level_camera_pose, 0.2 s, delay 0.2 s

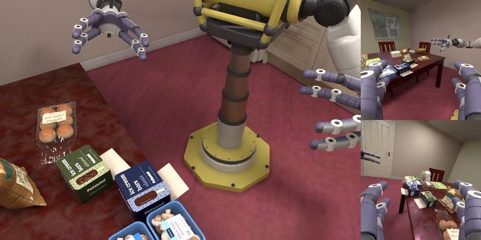R -252 484 925, 19 7 -98, -95 -25 -20, 202, tips 29 -117 235, 29 116 235, -29 116 235, -29 -116 235. L 357 509 605, -98 8 19, 19 1 98, 202, tips 29 117 235, 29 -117 234, -29 -117 234, -29 117 234. Camera 770, -1 67 74, 100 2 0
R437621481519507402405475480202t500500500i500500500m500500500r500500500 L589627401402508519519501598202t500500500i500500500m500500500r500500500

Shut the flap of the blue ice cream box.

L585629402402511516516500599185t500488500i500512500m500512500r500488500
